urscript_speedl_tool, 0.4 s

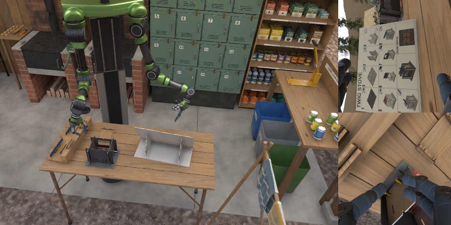R -570 1382 1413, 18 98 4, 76 -17 62, 24, tips 0 -21 145, 12 20 146, -12 20 147. L 110 1406 1678, -60 24 -76, 15 97 19, 126, tips 0 75 145, 12 -74 147, -12 -74 147. Base. Camera 1565, 3 64 77, 100 -4 0

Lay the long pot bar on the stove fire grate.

speedl(in_tool([0.136, -0.171, 0.023, 0.10, -0.02, 0.70]), a=5) # right
rq_move(206) # right
set_thumb([0.000, 0.000, 0.000]) # right
set_index([0.000, 0.000, 0.000]) # right
set_middle([0.000, 0.000, 0.000]) # right
speedl(in_tool([0.000, 0.000, 0.000, 0.00, 0.00, 0.00]), a=5) # left
rq_move(0) # left
set_thumb([0.000, 0.000, 0.000]) # left
set_index([0.000, 0.000, 0.000]) # left
set_middle([0.000, 0.000, 0.000]) # left
set_base([0.000, 0.000, 0.000])
